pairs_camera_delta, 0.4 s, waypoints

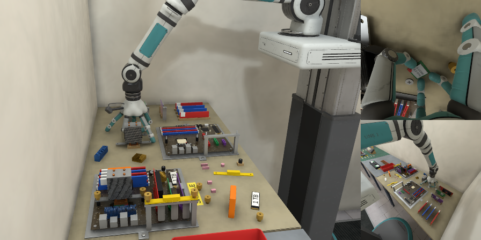R -183 56 1269, -1 93 38, 45 -33 83, 38, tips 0 -28 133, 108 -35 133, 15 22 133, -15 21 132, -108 -35 133. Base. Camera 1332, 1 -93 -38

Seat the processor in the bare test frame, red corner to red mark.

rotation rx=+0.0 ry=+0.0 rz=-0.1 grip=-15 thumb thumb_x=+0 thumb_y=+4 thumb_z=-2 index index_x=-7 index_y=+2 index_z=+6 middle middle_x=-2 middle_y=-3 middle_z=-2 ring ring_x=+1 ring_y=-3 ring_z=-2 little little_x=+7 little_y=+2 little_z=+6
